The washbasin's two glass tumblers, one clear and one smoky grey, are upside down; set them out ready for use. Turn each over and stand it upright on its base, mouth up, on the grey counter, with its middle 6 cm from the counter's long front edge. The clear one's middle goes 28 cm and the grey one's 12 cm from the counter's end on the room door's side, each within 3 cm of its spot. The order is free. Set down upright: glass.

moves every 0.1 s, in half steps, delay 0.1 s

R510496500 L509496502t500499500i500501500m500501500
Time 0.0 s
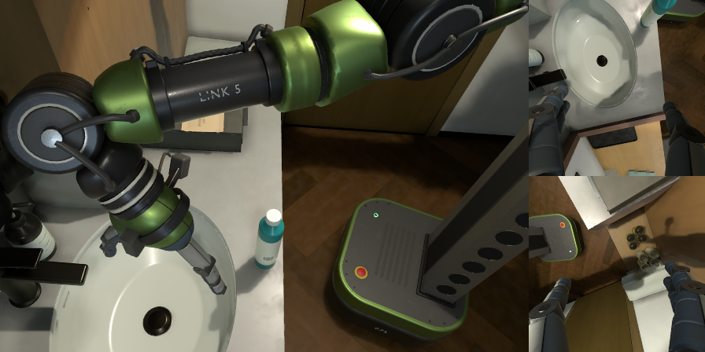C553 R508619487500600500407500537126t500425646i512574647m488574647e573533485 L477620306500600500593500463126t500575645i512426647m488426647e542549342

L507496505t500491500i500509500m500509500
L505498507500500502500t500494502i500504501m500504501
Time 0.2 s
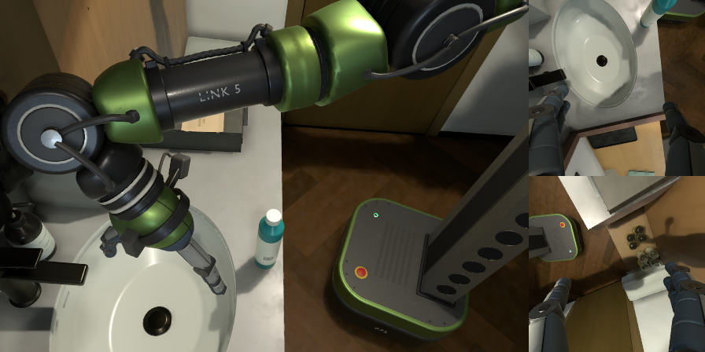C553 R508619487500600500407500537126t500425646i512574647m488574647e573533485 L477620306501600500593500463126t500574646i512427647m488427647e542548342

L502504518505500505500t500483505i500513504m500513504
L498514531510500510500t500497499i500504499m500504499
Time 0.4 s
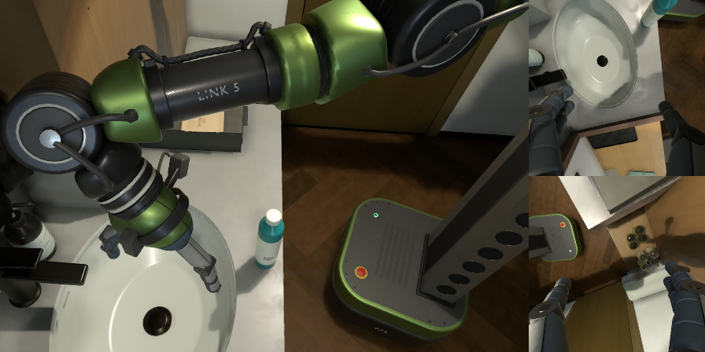C553 R508619487500600500407500537126t500425646i512574647m488574647e573533485 L477620307500600500593500463120t500569647i512432647m488432647e541547342

L488524551517500515500t500500498i500502499m500502499
L480534573525500522500t500504497i500498498m500498498
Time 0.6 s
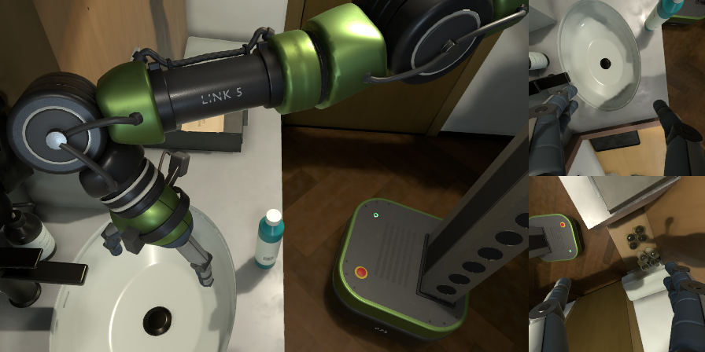C553 R508619487500600500407500537126t500425646i512574647m488574647e573532485 L476621310497600504593504463108t500563648i512438648m488438648e542550342

L472538593532500528500t500498500i500501500m500501500
L469540610539500533500t500482503i500514502m500514502
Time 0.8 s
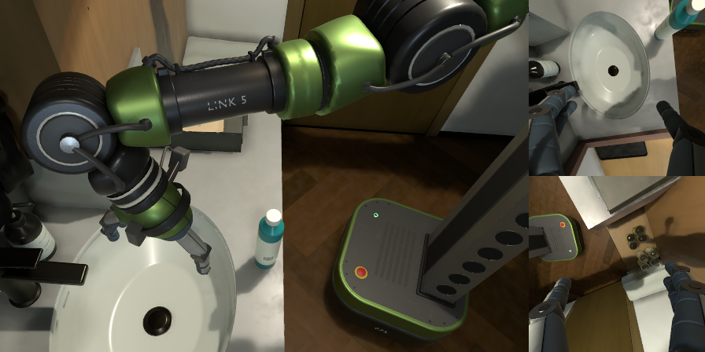C553 R508619487500600500407500537126t500425646i512574647m488574647e573532485 L473625316490599512592513464113t500566646i512435647m488435647e544554344

R508498500 L469534620544500534500t500500499i500499500m500499500
L470526626545500534500t500492501i500506501m500506501
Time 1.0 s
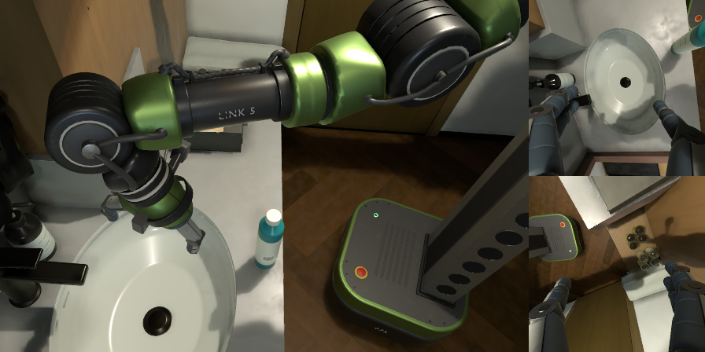C553 R508619487500600500407500537126t500425646i512574647m488574647e573532485 L469629327481595523590527466098t500557648i512442648m488442648e546561346

L475514629547498533500t500509497i500494498m500494498
L479504631547498533500
